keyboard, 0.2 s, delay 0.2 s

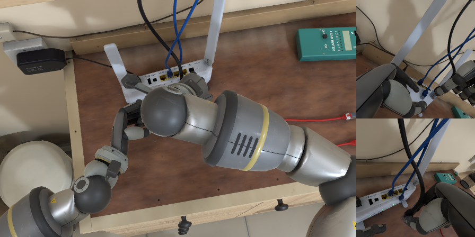R 3 782 282, -20 98 5, 69 11 72, 1, tips 15 28 104, 14 45 105, 6 38 52, -8 36 47, -19 35 43. L -42 807 259, 89 17 42, 43 -1 -90, 10, tips 13 -24 104, 12 -56 105, 6 -36 62, -8 -34 55, -18 -33 49. Camera 916, 0 96 29, 100 0 0

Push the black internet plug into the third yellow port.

R> w2 q7 x1 L> a12 f6 s9 k3 q4 j5
